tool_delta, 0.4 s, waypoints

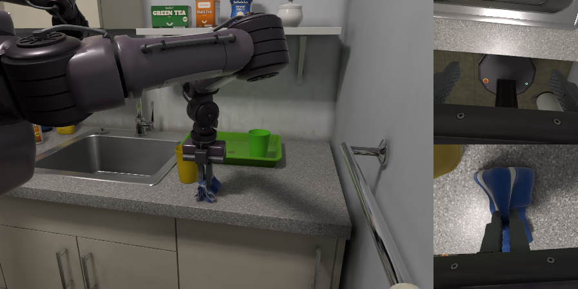R -32 399 823, 2 99 10, 98 0 -19, 8. L -385 188 901, 0 100 0, 97 0 -23, 110. Camera 441, 0 33 94, 100 0 0

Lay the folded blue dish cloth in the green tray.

R525526430501501551499 L499500500500500500500
